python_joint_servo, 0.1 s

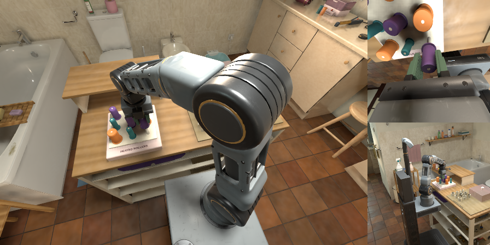R joints -36 9 109 0 61 34, 382 235 152, -1 0 -100, 3 -100 0, 29. Torso joints 443. Base. Camera 10 152 620, 56 -12 -82, -20 -98 0
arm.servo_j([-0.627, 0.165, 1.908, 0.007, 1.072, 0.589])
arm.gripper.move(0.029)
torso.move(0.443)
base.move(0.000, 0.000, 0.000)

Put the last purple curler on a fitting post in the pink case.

arm.servo_j([-0.628, 0.185, 1.933, 0.007, 1.026, 0.589])
arm.gripper.move(0.000)
